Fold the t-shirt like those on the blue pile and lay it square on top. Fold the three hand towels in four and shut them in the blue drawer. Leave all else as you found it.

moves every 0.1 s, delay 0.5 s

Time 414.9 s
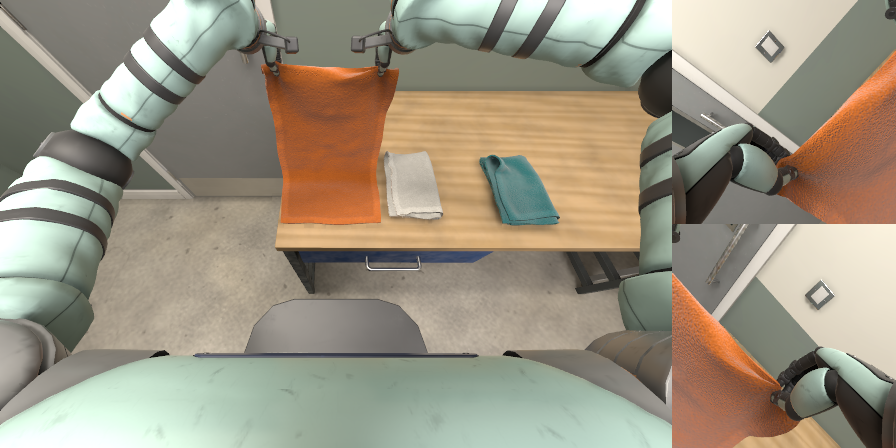C563 R521569377500598522500478598000t514536602i518550605m504548604e586529306 L465569377500597523500523403000t515463602i518452605m506452604e409561305 E500557

R501524504503500500500t505531480 L500524504503500499500
R500521499m500489495 L500521500
R500512498 L500512498501500500500
R500502499501500500500e497500501
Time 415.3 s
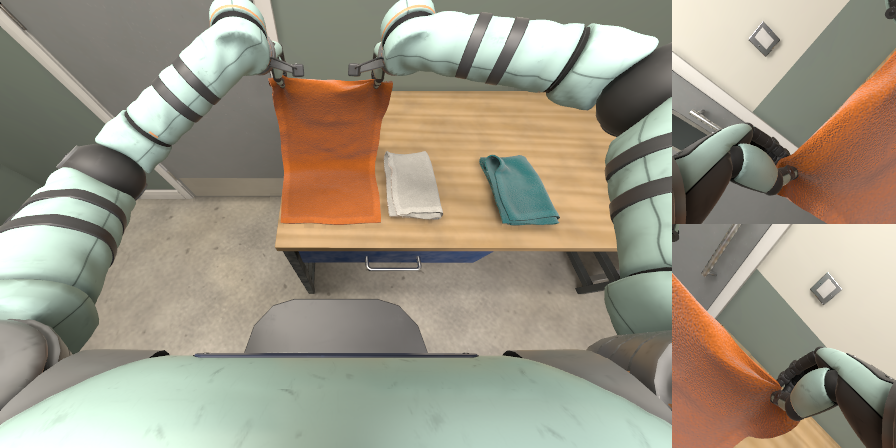C563 R521580384500597526501474597000t514537602i518550605m504548604e584537308 L465580384500597526500526403000t515463602i518451605m506452604e410567304 E500557

hold
R501498498 L500498498
hold
hold
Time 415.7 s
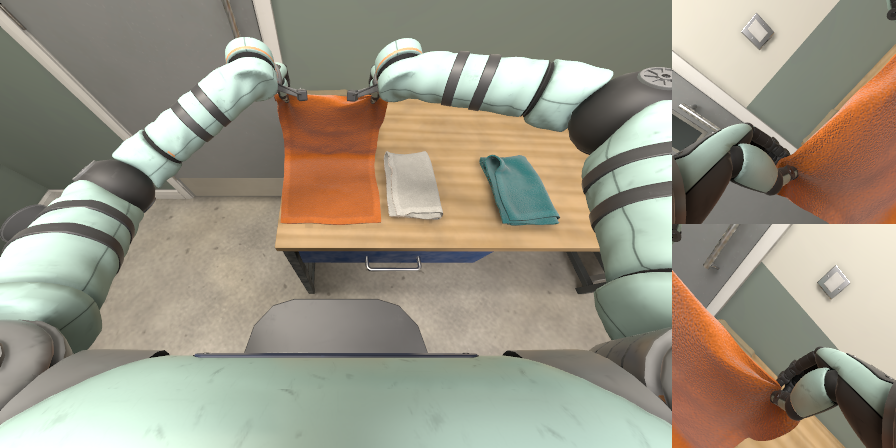C563 R521591385500596529500471596000t514537602i518550605m504548604e583544309 L465591386500596529500529404000t515463602i518451605m506452604e411572302 E500557

R500506493501500500500 L500505493502500500500
R500513485502500500500 L500513485
R500513479503500500500 L500514479502500500500
R500511475 L500511475503500500500
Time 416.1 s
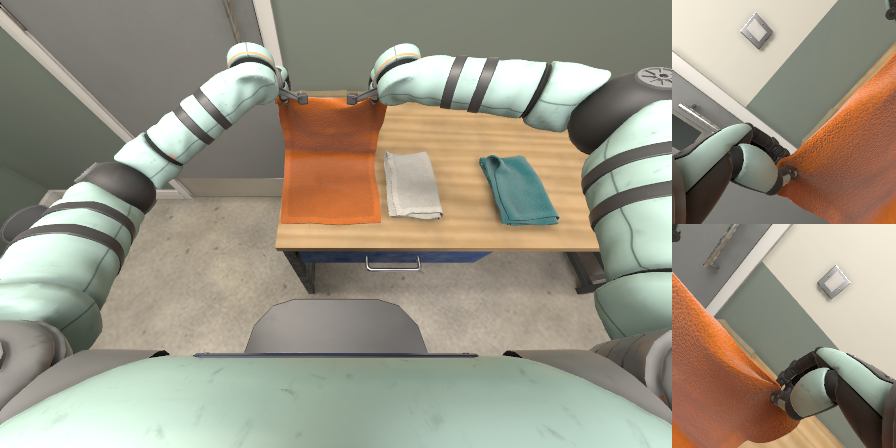C563 R521591386500596529500471596000t514537602i518550605m503548604e583544309 L465591386500596529500529404000t515463602i518451605m506452604e411573302 E500557

R500511472502500500500 L499510472503500500500e488512487
R500510471502500500500 L499510471502500500500
R500511471502500500500 L500511472501500500500
R500512473e506509496 L500512473501500500500
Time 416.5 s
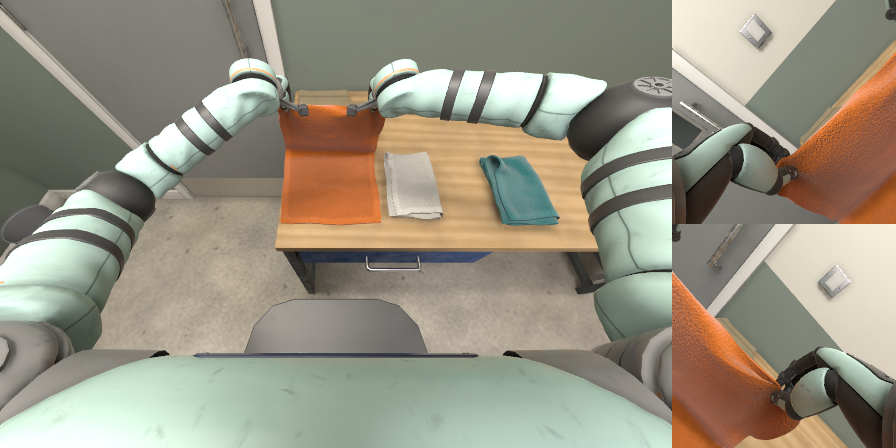C563 R521595382500595531500469595000t514537602i518550605m503548604e584546308 L465595382500595531500531405000t515463602i518451605m506452604e409576299 E500557

R500513475501500500500e504508497 L500512474502500500500
R500513475502500500500 L500513476502500500500
R500514476502500500500 L500515477502500500500
R500516477502500500500 L500515477
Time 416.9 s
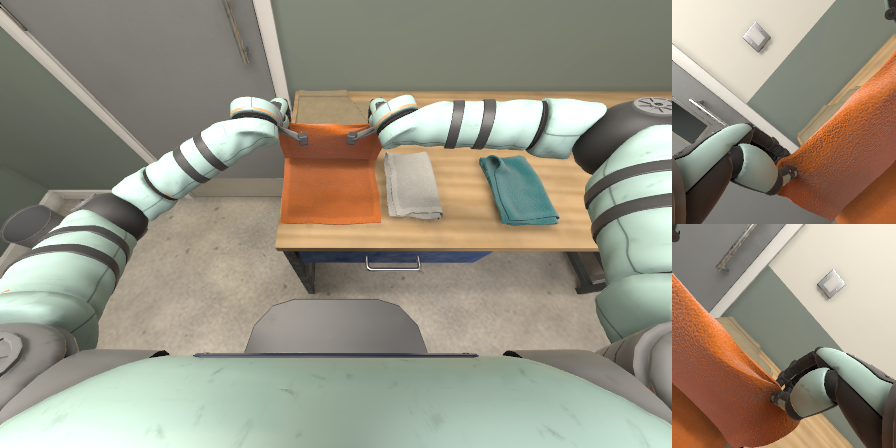C563 R521601370500594535500465594000t514537602i518550605m503548604e589551306 L465600370500594535500535406000t515463602i518451605m506452604e404582294 E500557

R500517478 L500516478502500500500e495510486
R500517479502500500500t505531480 L500517479e495509486
R500518480 L500518480502499500500e496510486
R500519480502500500500 L500519480502500500500
